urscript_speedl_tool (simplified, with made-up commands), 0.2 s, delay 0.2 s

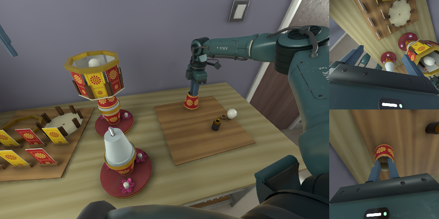R 140 382 563, 0 100 0, 23 0 -97, 22. L -391 110 284, 0 100 0, 59 0 81, 110. Base. Head -24 41. Camera 483, 0 66 75, 100 0 0

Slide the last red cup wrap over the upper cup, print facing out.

right: speedl(in_tool([0.000, 0.000, 0.000, 0.00, 0.00, 0.00]), a=5)
right: rq_move(199)
left: speedl(in_tool([0.000, 0.000, 0.000, 0.00, 0.00, 0.00]), a=5)
left: rq_move(0)
set_base([0.000, 0.000, 0.00])
set_head([0.00, 0.00])
